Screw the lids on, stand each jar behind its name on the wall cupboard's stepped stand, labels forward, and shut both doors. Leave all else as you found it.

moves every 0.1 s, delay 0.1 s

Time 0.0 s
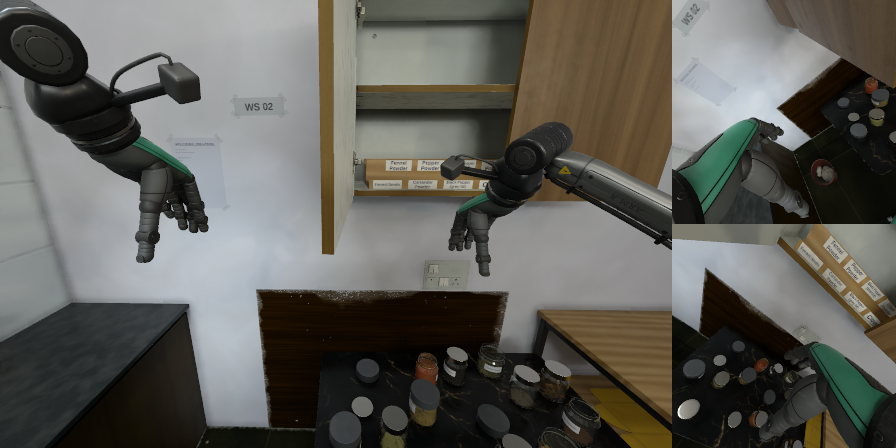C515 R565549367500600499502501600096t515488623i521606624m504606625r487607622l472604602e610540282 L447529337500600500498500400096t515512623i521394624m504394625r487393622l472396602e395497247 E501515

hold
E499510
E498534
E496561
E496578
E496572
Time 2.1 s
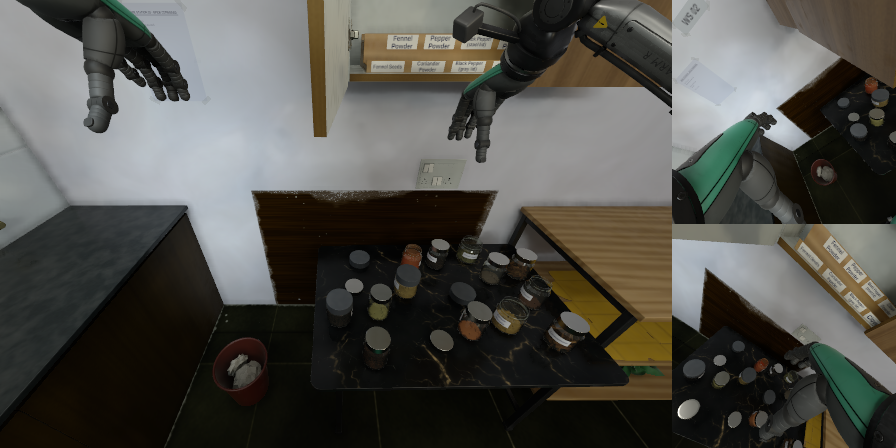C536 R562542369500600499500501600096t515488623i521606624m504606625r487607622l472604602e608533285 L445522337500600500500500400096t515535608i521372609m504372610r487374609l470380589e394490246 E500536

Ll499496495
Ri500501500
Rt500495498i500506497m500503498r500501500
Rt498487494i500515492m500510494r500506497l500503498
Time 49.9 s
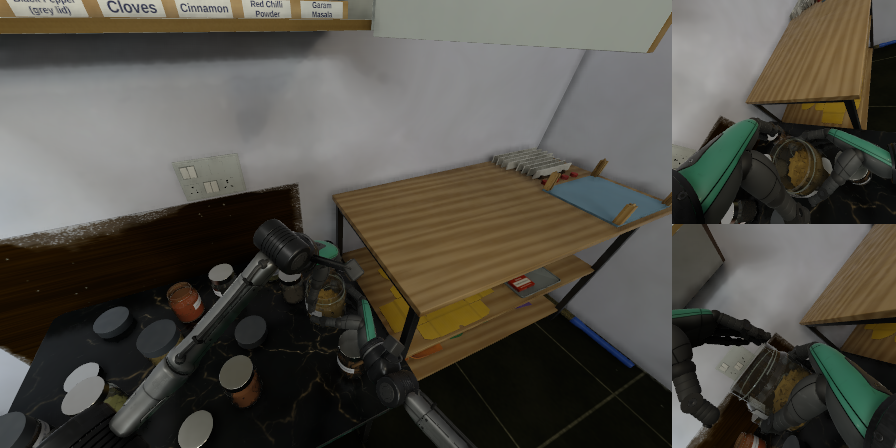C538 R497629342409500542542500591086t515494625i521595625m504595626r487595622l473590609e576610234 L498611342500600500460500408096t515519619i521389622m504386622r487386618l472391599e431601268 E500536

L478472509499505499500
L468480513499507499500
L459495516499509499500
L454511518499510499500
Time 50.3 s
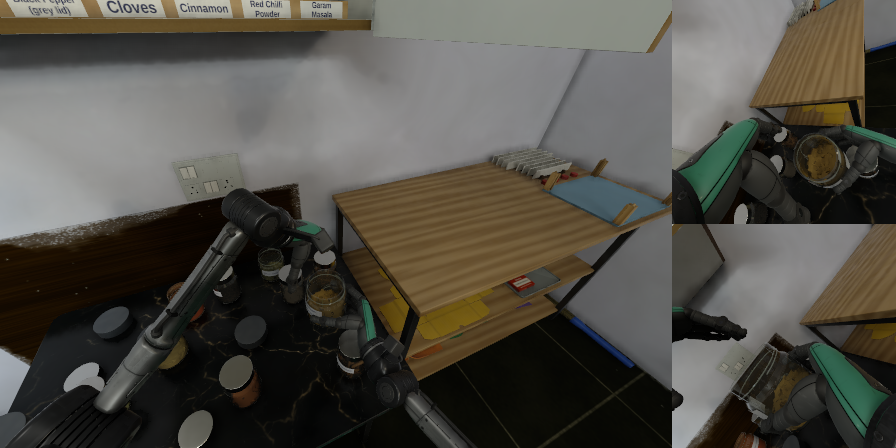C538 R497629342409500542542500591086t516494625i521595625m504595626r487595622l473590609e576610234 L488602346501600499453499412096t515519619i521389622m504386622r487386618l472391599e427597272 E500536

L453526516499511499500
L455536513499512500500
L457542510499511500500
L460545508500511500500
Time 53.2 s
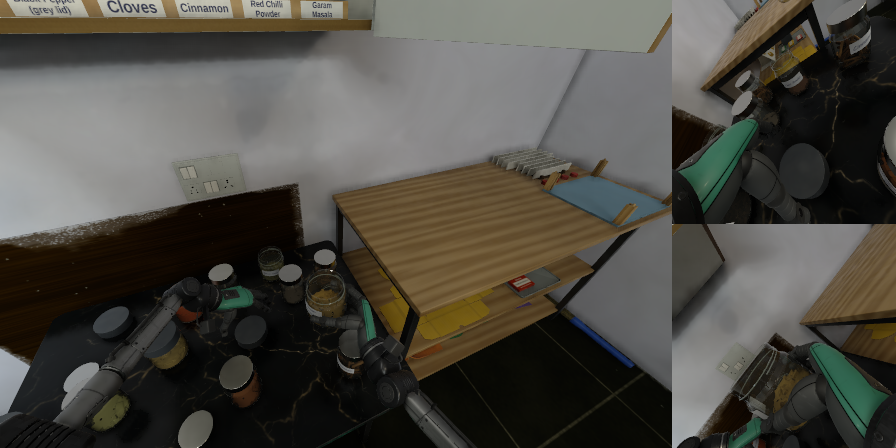C538 R497629342409500542542500591086t515495625i520595625m504595626r487595622l473591609e576610234 L440674356501600499420500439096t515519619i521388622m504386622r487386618l472390598e419597266 E500536

L500526500
L500515499
L500506499
hold
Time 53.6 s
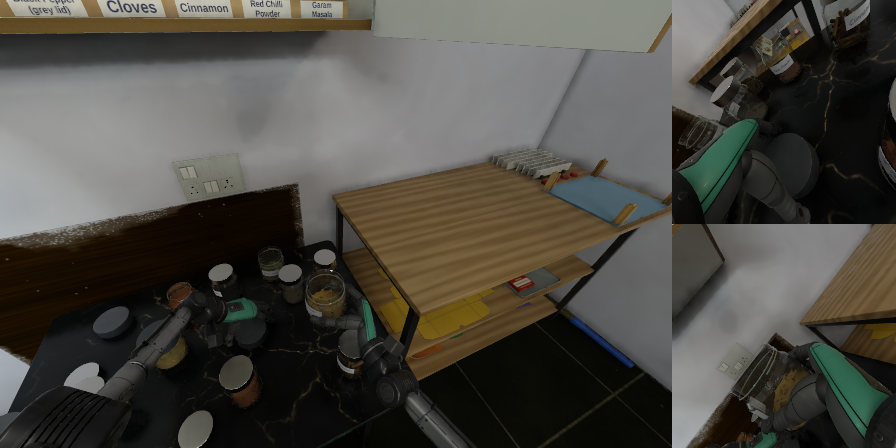C538 R497629342409500542542500591086t515495625i520595625m504595626r487595622l473591609e576610233 L440686356500600500420500439096t515519619i521388622m504386622r487386618l472390598e425596272 E500536

hold
Lt500498502i500507503m500504502r500503502l500507505
Rt501548498i500469498m500485499r500493501l501499500 Lt500493504i500514504m500510504r500508504l500511507
Lt500488505i500516503m500513503r500512504l500512507
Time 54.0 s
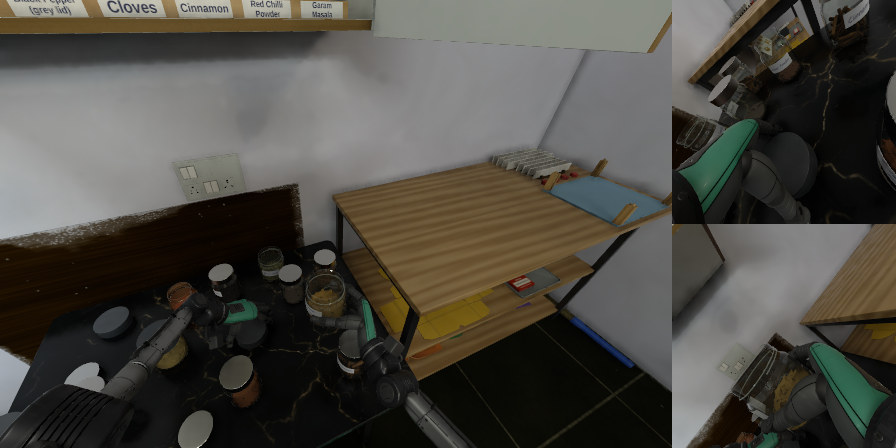C538 R497629342409500542542500591086t515495625i520595625m504595626r487595622l473591609e576610234 L440687356500600500420500439096t515518620i521393624m504389623r487388619l472395602e426596273 E500536

Lt500487503m500512501r500512502l500509504
Rl501501500 Lt500497501i500503500m500511500r500511500l501508504
L500500500t500504499i500499500r500509500l500502501
Lt500488502i500510501m500502500
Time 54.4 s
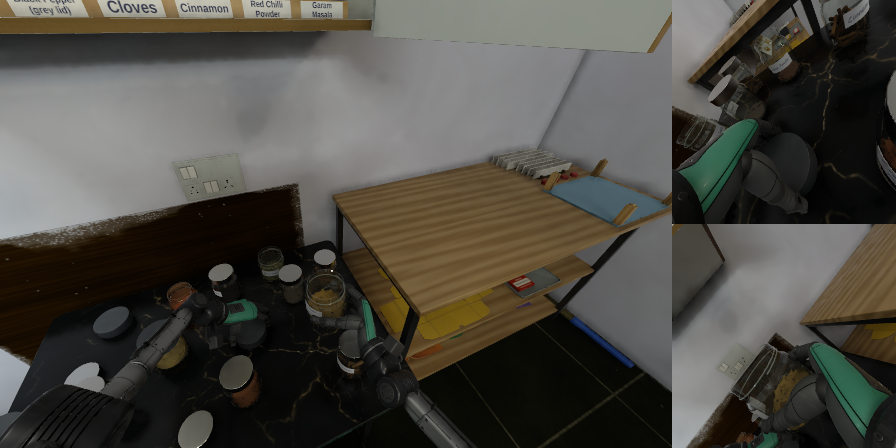C538 R497629342409500542542500591085t515495625i521595625m504595626r487595622l473592608e576610234 L440687356500600500420500439091t515510623i521403625m504404625r488403621l472407608e426596273 E500536

Rt501547499l501501500 Lt501465503i499519501m500504500
Lt502450500i499526500m500508500
Lt502457499i499527500m500511500
Lt502454499i499534498m500519499r500504500l501503501
Lr500507500l501505502
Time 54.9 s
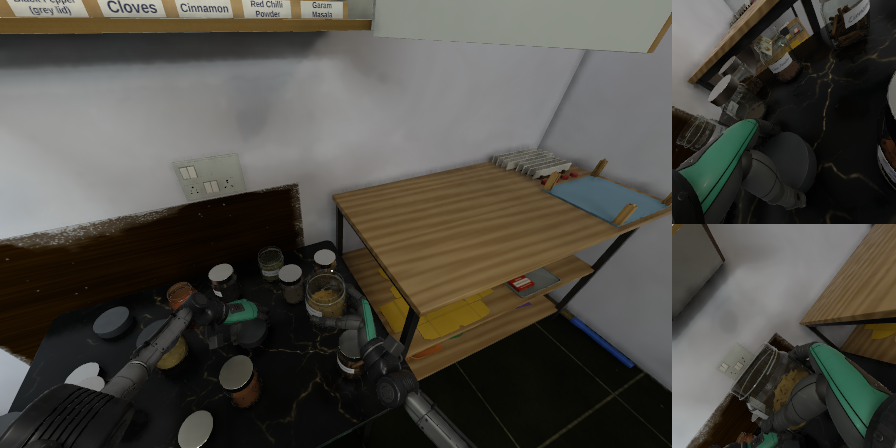C538 R497629342409500542542500591085t515495625i521595625m504595626r487595622l473592608e576610234 L440687356500600500420500439084t515503625i521404625m504403625r487407622l472406608e426596273 E500536

hold
L500499500
L499494500
L499487500
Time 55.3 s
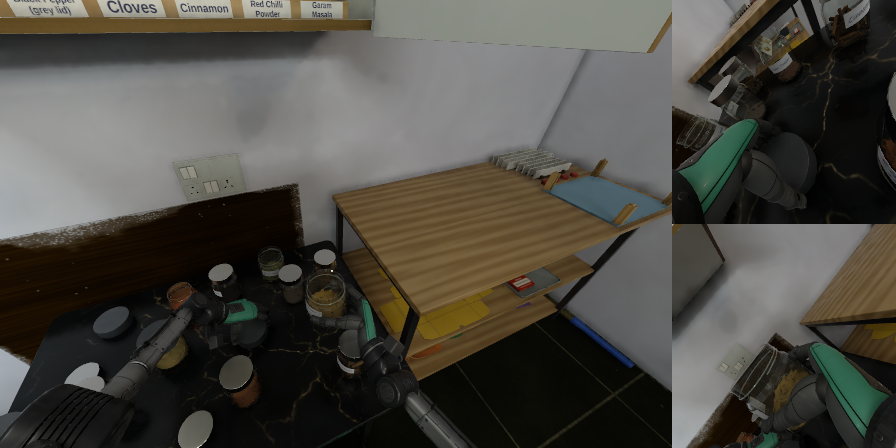C538 R497629342409500542542500591085t515495625i521595625m504595626r487595622l473592608e576610234 L440686356500600500420500439084t515504625i521405625m504404625r487409622l473411609e426596273 E500536

L500476500
L501467499
L502458499500499500500
L504453499500496500500
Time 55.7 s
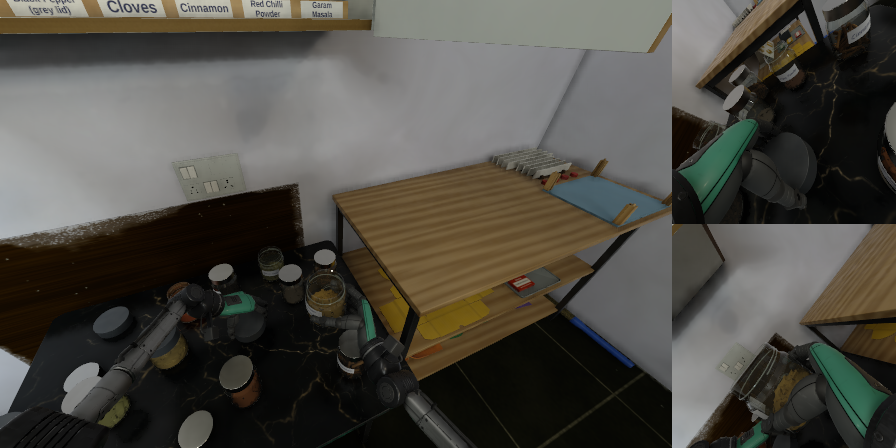C538 R497629342409500542542500591085t515495625i521595625m504595626r487595622l473592608e576610234 L440676356500600500421500439084t515504625i521405625m504404625r487409622l473411609e420598267 E500536

L509453500500491500500
L514457500500485500500
L520460501500479500500
Ri500468498r501494500l499500500 L525462501500473500500
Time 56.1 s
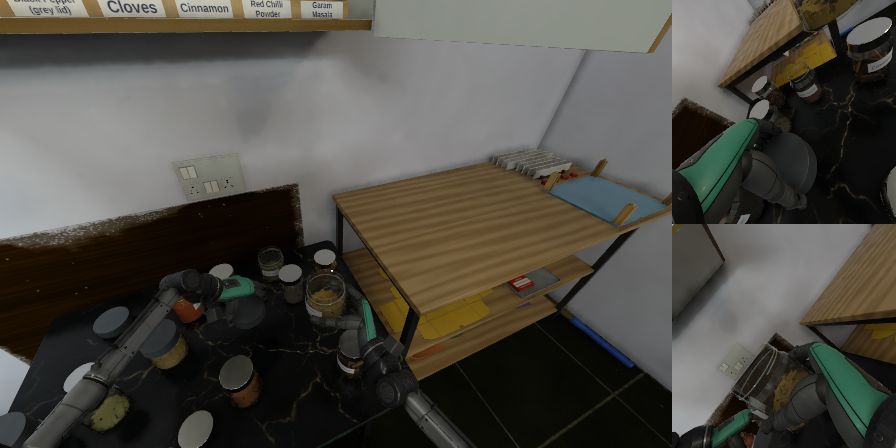C538 R497629342409500542542500591085t515495625i521595625m504595626r487595622l473592608e576610234 L444657356499600500431500427084t515504625i521405625m504404625r487409622l473411609e413598259 E500536

L528461502500470500500
L528458503500468499500
L527452506500469499500e527511506
L525447506500470500500e532508514
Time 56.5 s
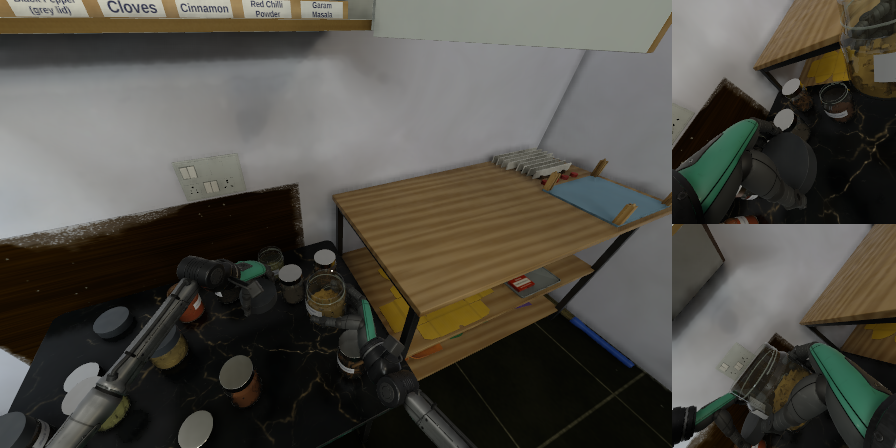C538 R497629342409500542542500591085t515495625i521595625m504595626r487595622l472591609e576610234 L455640357500600500468500405084t515504625i521405625m504404625r487409622l473411609e417602255 E500536

Rr501493500l501501500 L525443504500473500500
L525441502500476500500
L527443499499479500500
L530444496499482500500e520486535
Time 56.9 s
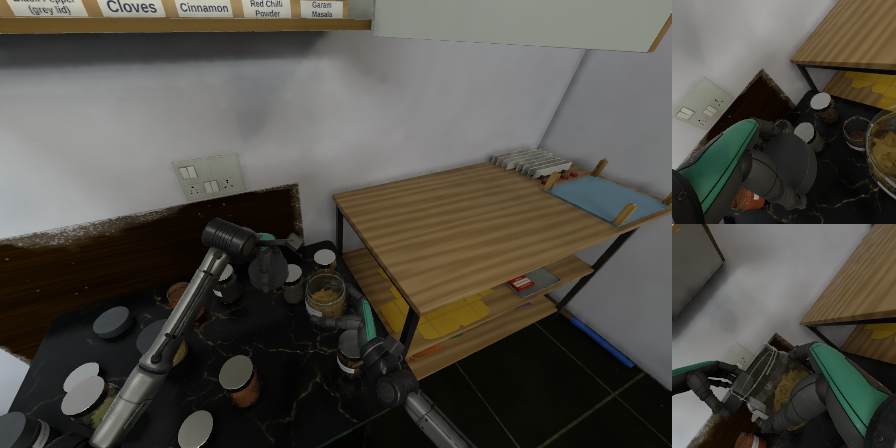C538 R497629342409500542542500591085t515495625i521595625m504595626r487595621l473592608e576610234 L465617358500600501504501400084t515504625i521405625m504404625r487409622l473411609e429603262 E500536

L536451490499485501500e511481535
Rt502547499i499468498r500492501l501499500 L540460484499488501500e507478533
L545475478500489500500e507480527
L547489474499490500500e507483522
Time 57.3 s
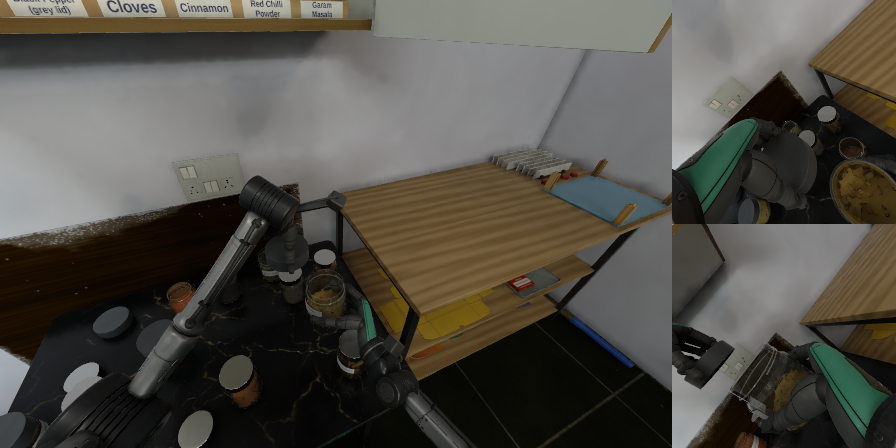C538 R497629342409500542542500591085t515495625i520595625m504595626r487595622l473591608e576610234 L480598353500600501526501403084t515504625i521405625m504404625r487409622l473411609e436597275 E500536

L541505474499492500500e506488516
Rr501493500l501501500 L533514478499494500500e504493510
L522519485499496500500e503499502
L513518491
